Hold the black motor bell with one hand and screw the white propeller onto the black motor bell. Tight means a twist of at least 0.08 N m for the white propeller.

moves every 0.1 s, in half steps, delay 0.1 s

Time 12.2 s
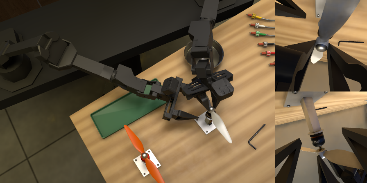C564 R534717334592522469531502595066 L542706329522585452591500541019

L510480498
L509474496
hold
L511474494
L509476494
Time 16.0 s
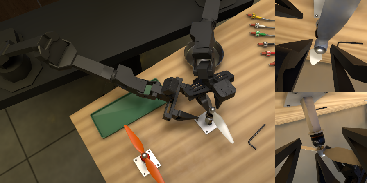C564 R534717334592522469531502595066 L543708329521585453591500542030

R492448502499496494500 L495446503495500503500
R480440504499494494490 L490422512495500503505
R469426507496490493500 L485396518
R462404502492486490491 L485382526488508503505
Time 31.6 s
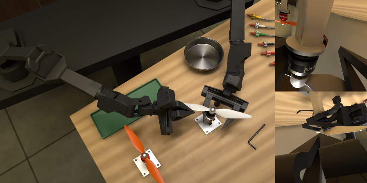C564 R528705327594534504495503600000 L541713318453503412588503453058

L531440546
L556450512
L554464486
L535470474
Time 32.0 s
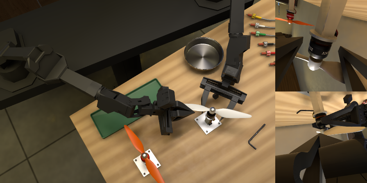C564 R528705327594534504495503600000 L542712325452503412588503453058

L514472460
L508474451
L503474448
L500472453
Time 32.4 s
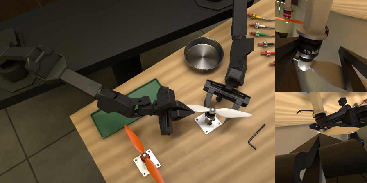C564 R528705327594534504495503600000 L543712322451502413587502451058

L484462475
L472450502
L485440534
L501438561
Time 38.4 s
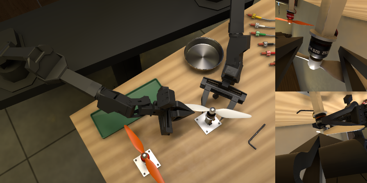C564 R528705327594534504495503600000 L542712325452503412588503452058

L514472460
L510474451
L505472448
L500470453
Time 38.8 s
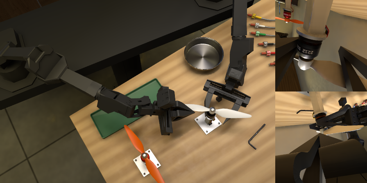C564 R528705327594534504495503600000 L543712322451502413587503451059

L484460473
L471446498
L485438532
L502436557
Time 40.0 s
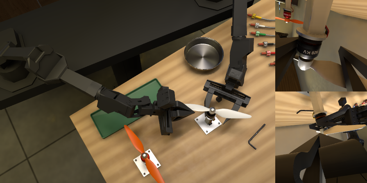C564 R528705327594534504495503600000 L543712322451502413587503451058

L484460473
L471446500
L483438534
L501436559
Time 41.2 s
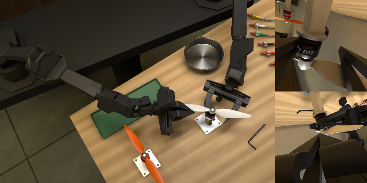C564 R528705327594534504495503600000 L543712322451502413587503452058

L483460471
L471446498
L483438533
L500434557
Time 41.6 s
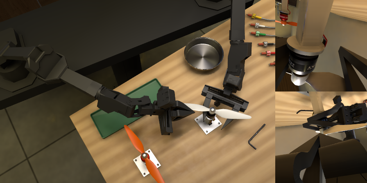C564 R528705327594534504495503600000 L541714319453503412588503453058

L523440546
L548452514
L552468486
L535474474
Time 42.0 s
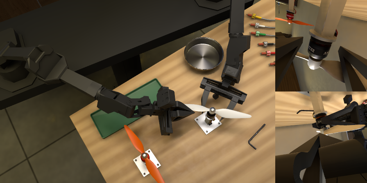C564 R528705327594534503495503600000 L542712325452503412588503452058

L514476460
L510476451
L505476448
L500474453
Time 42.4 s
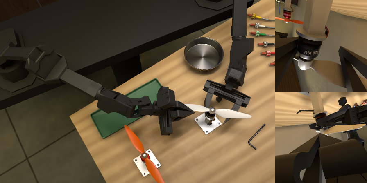C564 R528705327594534504495503600000 L543712323451502413587503451058

L484462473
L471448498
L484440530
L498438558
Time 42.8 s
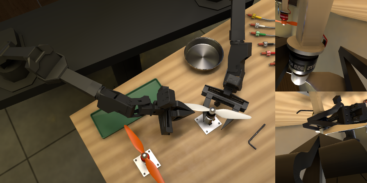C564 R528705327594534504495503600000 L541713319453503412588503453058

L501438559
hold
hold
hold
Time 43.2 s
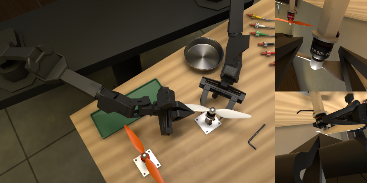C564 R528705327594534503495503600000 L540712326453503412588503453058

L526454488
L542456476
L542462468
L531474464
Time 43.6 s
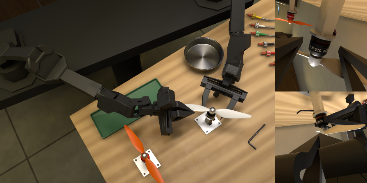C564 R528705327594534504495503600000 L542711326453503412588503453058

L512482461
L510480453
L503476450
L500470453
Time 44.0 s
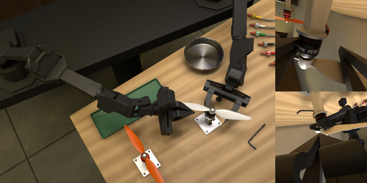C564 R528705327594534504495503600000 L543712322451502413587502451058

L481458471
L471444498
L483436533
L500432555
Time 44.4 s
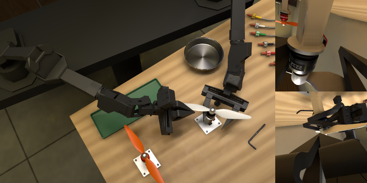C564 R528705327594534504495503600000 L541714319452503412588503452058

L521438547
L546452512
L550468485
L535474472
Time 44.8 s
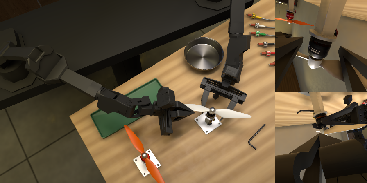C564 R528705327594534503495503600000 L542711325452503412588503453058

L514478460
L510478453
L505476450
L500474453
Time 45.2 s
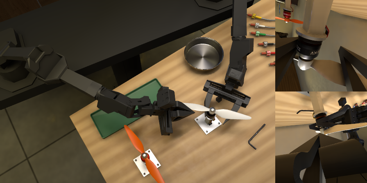C564 R528705327594534504495503600000 L543712322451502413587503451058

L484460475
L473448500
L484442530
L502438555
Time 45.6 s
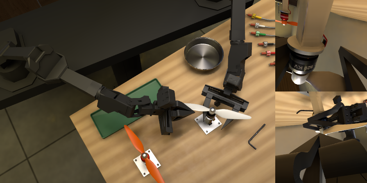C564 R528705327594534504495503600000 L542714319452503412588503452058

L521442547
L544450515
L548462487
L535470474
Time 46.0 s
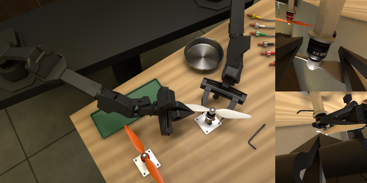C564 R528705327594534503495503600000 L542712325452503412588503453058

L514470460
L510472451
L505472448
L500470453
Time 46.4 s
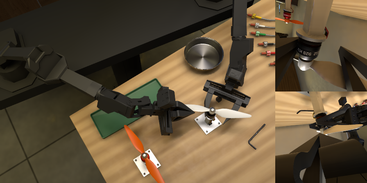C564 R528705327594534504495503600000 L543712322451502413587503451058

L484460475
L471446500
L483440533
L500438557
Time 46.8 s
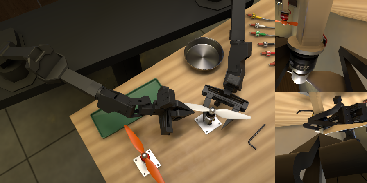C564 R528705327594534504495503600000 L542714319452503412588503452059

L519442547
L544450515
L550464485
L535470474
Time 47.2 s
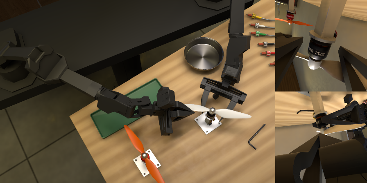C564 R528705327594534503495503600000 L542712325452503412588503452058

L512472461
L508474451
L505474448
L498472453
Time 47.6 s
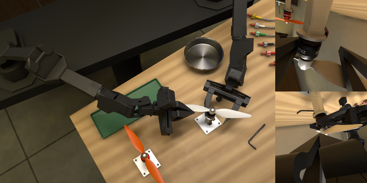C564 R528705327594534504495503600000 L543712322451502413587503452058

L484460475
L471448500
L483442533
L500440555
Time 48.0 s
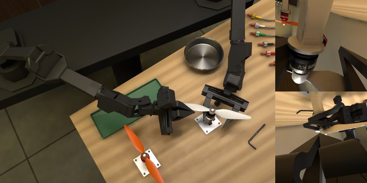C564 R528705327594534504495503600000 L542714319453503412588503453058

L521444547
L546452514
L550464485
L535470472
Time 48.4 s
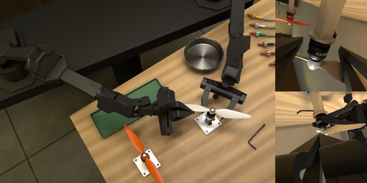C564 R528705327594534503495503600000 L542712325452503412588503452058

L514470460
L510472451
L505472448
L500470453
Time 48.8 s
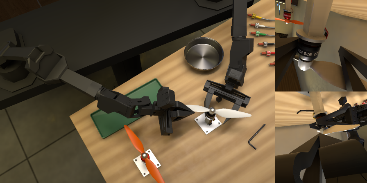C564 R528705327594534503495503600000 L543712322451502413587503451058

L484460475
L471448500
L482442531
L500440555
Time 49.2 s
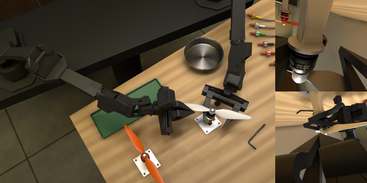C564 R528705327594534504495503600000 L542714319452503412588503452059

L520444545
L546452512
L550464485
L535470472
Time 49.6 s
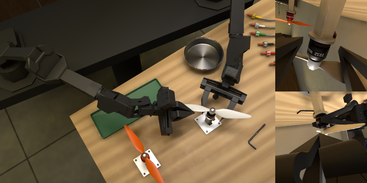C564 R528705327594534503495503600000 L542712325452503412588503453058

L514470460
L510472451
L503472448
L498468453
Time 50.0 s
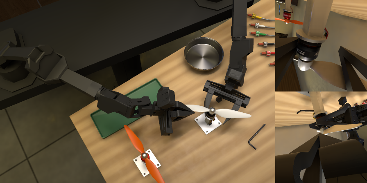C564 R528705327594534503495503600000 L543712323451502413587503451059

L482458473
R502454500 L499464496492500502500
hold
R502454500496500493500
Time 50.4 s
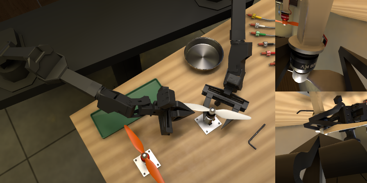C564 R528706327594535503495503600000 L542713319451503413587503451058

hold
hold
L486456503491498498500
L476446513489496498500
L487438536
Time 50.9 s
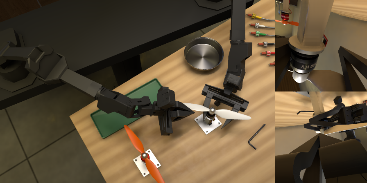C564 R527706327594535504495503600000 L542713319452502412588503452058

L501434551489500498500
L528434535
L552446503
L551458481
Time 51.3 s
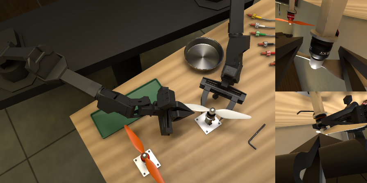C564 R527706327594535504495503600000 L541711325452502412588501452058

L535464472
L516468460
L512468452
L507468449
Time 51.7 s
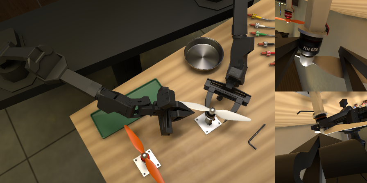C564 R528706327594535504495503600000 L543711323451502413587501451059

L502462452
L486450472
L473440498
L484434528
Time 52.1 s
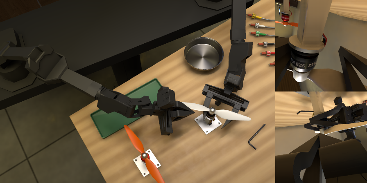C564 R528706327594535504495503600000 L542714319451504413587501452059

L498430554
L501430553
L509436533
hold
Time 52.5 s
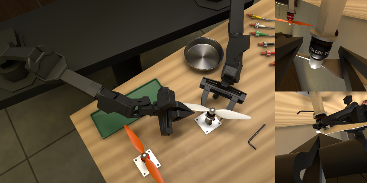C564 R527706327594535504495503600000 L540712325453503412588501453058

hold
L498456498490498502482
L490464494
L489466494490500502460
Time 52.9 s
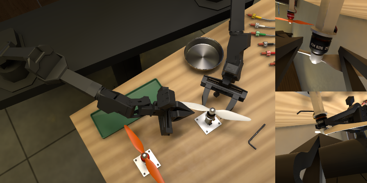C564 R528706327594535504495503600000 L542711327453502412588501453043

L487468495492502500460
L497468495492500502500
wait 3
R508454517497500497500
R512454534496500501500
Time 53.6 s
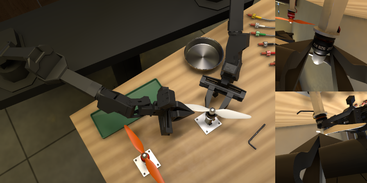C564 R528706327594535504495503600000 L541711327453502412588501453027

R518452553497500503500
R523444569494498501500
R524438572494496501500
R523434575494496499500
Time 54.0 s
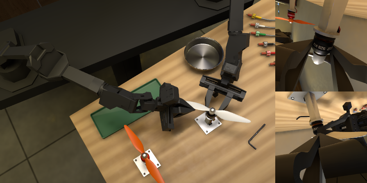C564 R529708330591540502497502600000 L541711327453502412588501453027

R527434584
R530434592495490497500
R531434594
hold
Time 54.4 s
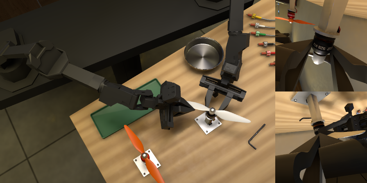C564 R528708330590544498501502600000 L541711327453502412588501453027

R531434594
hold
hold
R519428559497484484500
R510424526497486478500
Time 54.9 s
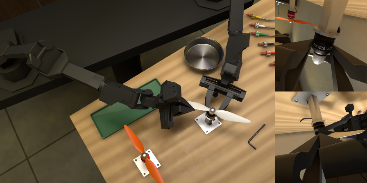C564 R528708331589545498501503600000 L540711327453502412588501453027

R498426490498488472500
R487426460501492469500
R481412451502498473500
R473402451502502481500 L497468495492500502514
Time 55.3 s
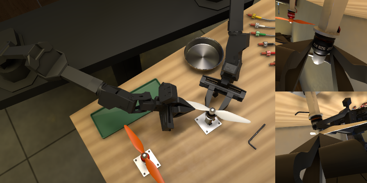C564 R528705329593536504494505600000 L541711327453502412588501453027

R460382460500506492500
R450354478498508502540 L498468498
R437336493497512513500 L509460514494500499500
R428340498495514524500 L522454534495500497500
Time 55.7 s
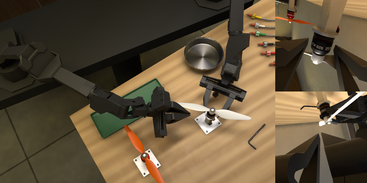C564 R522697323593537502498500600019 L541711327453502412589501453041

R425360496492514526500 L539448563
R429380495492514526500 L553440581495498497500
R443390494490510519500 L557440590501498494500
R456394493490508510500 L555440590507498492500
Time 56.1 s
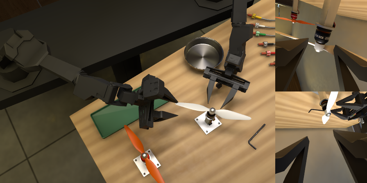C564 R512685323584554496505499600040 L546710336454505412589501454041

R471406496 L544436580512500491500
L536438568514500491500
L528444551512500489500
L521452538508500490500
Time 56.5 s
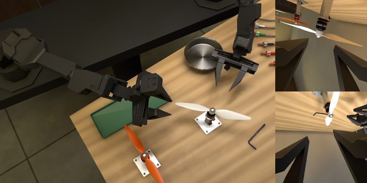C564 R509682323580560494507501600040 L552705349454516413589502454041

L513460524
L509466512
hold
hold
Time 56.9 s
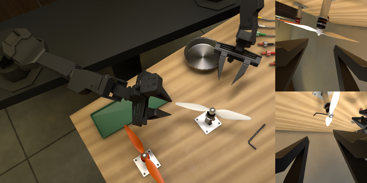C564 R509682323580560494507501600040 L554703352454521414589501453041

hold
L504470501494498499500
hold
hold
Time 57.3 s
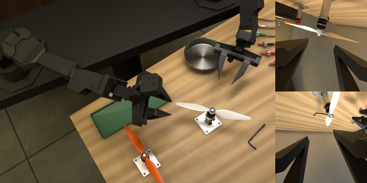C564 R509682323580560494507501600040 L554703353454522414589501454041

L504468499
hold
hold
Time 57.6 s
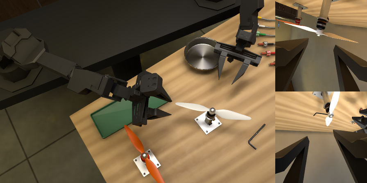C564 R509682323580560494507501600040 L554703353455522414589501454041

hold
hold
hold
hold
hold
hold
hold
hold
hold
hold
hold
hold
hold
hold
hold
hold
hold
hold
hold
hold
hold
hold
hold
hold
hold
hold
hold
hold
hold
hold
hold
hold
hold
hold
hold
R492430500
hold
hold
hold
hold
hold
hold
hold
hold
hold
hold
hold
hold
hold
hold
hold
hold
hold
hold
hold
R492432500495502489500
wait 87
done
